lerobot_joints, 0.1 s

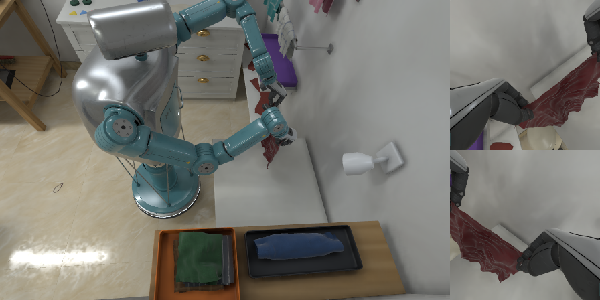R joints 58 -9 -24 76 13 -94 20, 595 -1 268, -14 11 -98, 97 23 -11, 0, tips 14 41 125, 19 51 126, 5 47 124. L joints 120 39 -126 105 -110 53 -89, 551 190 267, -9 -16 -98, -97 -23 13, 0, tips 15 -43 124, 20 -52 126, 5 -47 125. Torso joints 299. Base. Camera 401 -573 1079, -2 51 -86, 98 17 8
{"right_j1.pos": 58.3, "right_j2.pos": -8.9, "right_j3.pos": -24.1, "right_j4.pos": 76.4, "right_j5.pos": 13.0, "right_j6.pos": -93.8, "right_j7.pos": 20.3, "right_grip.pos": 0, "right_thumb_x.pos": 14.0, "right_thumb_y.pos": 40.8, "right_thumb_z.pos": 124.7, "right_index_x.pos": 18.8, "right_index_y.pos": 51.5, "right_index_z.pos": 125.9, "right_middle_x.pos": 4.6, "right_middle_y.pos": 47.3, "right_middle_z.pos": 124.2, "left_j1.pos": 120.3, "left_j2.pos": 39.4, "left_j3.pos": -125.9, "left_j4.pos": 105.1, "left_j5.pos": -110.1, "left_j6.pos": 53.4, "left_j7.pos": -89.0, "left_grip.pos": 0, "left_thumb_x.pos": 15.4, "left_thumb_y.pos": -42.8, "left_thumb_z.pos": 124.3, "left_index_x.pos": 20.2, "left_index_y.pos": -52.0, "left_index_z.pos": 125.9, "left_middle_x.pos": 5.2, "left_middle_y.pos": -47.2, "left_middle_z.pos": 125.4, "t1.pos": 299.2, "forward.pos": 0.0, "left.pos": 0.0, "turn_left.pos": 0.0}

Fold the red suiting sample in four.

{"right_j1.pos": 58.5, "right_j2.pos": -8.1, "right_j3.pos": -25.9, "right_j4.pos": 74.5, "right_j5.pos": 14.2, "right_j6.pos": -91.5, "right_j7.pos": 21.4, "right_grip.pos": 0, "right_thumb_x.pos": 17.1, "right_thumb_y.pos": 60.5, "right_thumb_z.pos": 117.3, "right_index_x.pos": 19.8, "right_index_y.pos": 37.2, "right_index_z.pos": 119.8, "right_middle_x.pos": 4.9, "right_middle_y.pos": 42.5, "right_middle_z.pos": 122.0, "left_j1.pos": 117.8, "left_j2.pos": 39.6, "left_j3.pos": -124.4, "left_j4.pos": 104.4, "left_j5.pos": -112.6, "left_j6.pos": 53.9, "left_j7.pos": -88.7, "left_grip.pos": 0, "left_thumb_x.pos": 16.7, "left_thumb_y.pos": -59.9, "left_thumb_z.pos": 116.9, "left_index_x.pos": 19.5, "left_index_y.pos": -38.3, "left_index_z.pos": 120.2, "left_middle_x.pos": 4.8, "left_middle_y.pos": -40.8, "left_middle_z.pos": 121.5, "t1.pos": 299.4, "forward.pos": -0.1, "left.pos": 0.0, "turn_left.pos": 0.0}
